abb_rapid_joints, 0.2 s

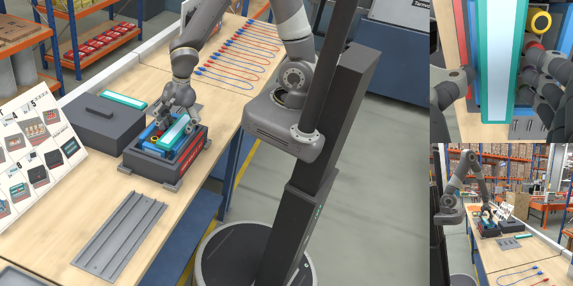R joints -10 21 29 135 -31 32 37, 368 226 157, 3 1 -100, 98 22 3, 62, tips 0 -47 176, 30 39 178, 0 39 178, -30 39 178. Torso joints 905. Base. Camera -308 1117 965, 39 -69 -61, -81 -57 12
MoveAbsJ [-9.7,20.7,29.2,134.6,-31.4,31.8,37.3], vmax, fine, tool0;
g_MoveTo 62.2;
Set_thumb [0.0,-46.6,175.9];
Set_index [30.3,38.8,178.3];
Set_middle [0.0,38.9,178.2];
Set_ring [-30.3,38.8,177.9];
Set_torso [904.7];
Set_base [0.0,0.0,0.0];

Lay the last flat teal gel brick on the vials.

MoveAbsJ [-4.9,18.4,32.5,132.3,-29.2,37.5,27.4], vmax, fine, tool0;
g_MoveTo 77.5;
Set_thumb [0.0,-50.6,175.9];
Set_index [30.3,48.9,178.2];
Set_middle [0.0,49.0,178.1];
Set_ring [-30.3,48.1,177.8];
